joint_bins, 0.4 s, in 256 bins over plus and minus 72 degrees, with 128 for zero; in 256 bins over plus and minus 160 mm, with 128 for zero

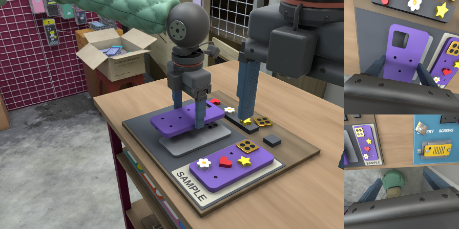R joints -17 134 26 119 128 -73 40, 614 -333 245, 0 0 -100, 0 -100 0, 110. L joints 108 25 -106 100 104 -79 62, 754 -18 65, 0 0 -100, -17 -99 0, 82. Torso joints 540. Camera 352 -451 426, 54 66 -52, 76 -65 -3

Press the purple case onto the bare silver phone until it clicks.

128 128 128 128 128 128 128 255 128 128 128 128 128 128 128 168 128
